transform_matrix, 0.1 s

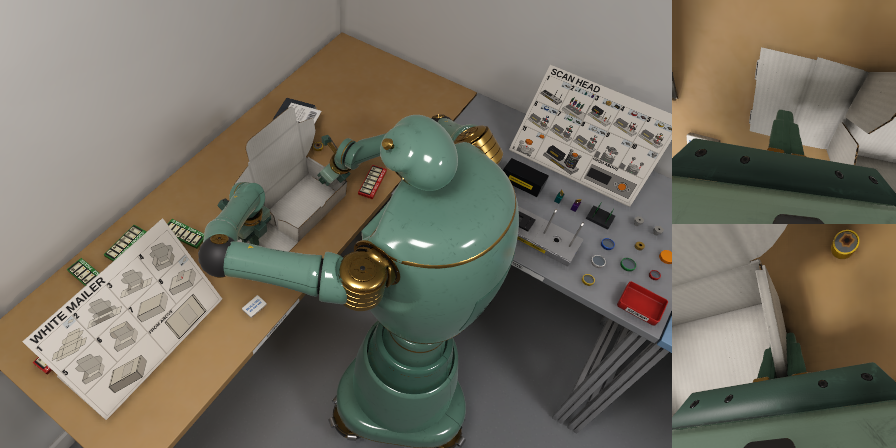R 495 -170 886, 49 0 -87, -1 -100 0, 9. L 484 167 914, 1 2 -100, 1 -100 -2, 0. Base. Camera -291 766 2301, 37 -46 -81, -78 -62 0
right matrix: 0.874 -0.009 0.486 0.495 -0.009 -1.000 -0.002 -0.170 0.486 -0.002 -0.874 0.886; gripper: 0.009
left matrix: 1.000 0.012 0.013 0.484 0.012 -1.000 0.019 0.167 0.013 -0.019 -1.000 0.914; gripper: 0.000
base: 0.000 0.000 0.000

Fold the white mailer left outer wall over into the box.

right matrix: 0.869 -0.009 0.495 0.496 -0.010 -1.000 -0.001 -0.170 0.495 -0.004 -0.869 0.880; gripper: 0.008
left matrix: 1.000 0.019 0.002 0.488 0.019 -0.999 0.032 0.218 0.002 -0.032 -1.000 0.901
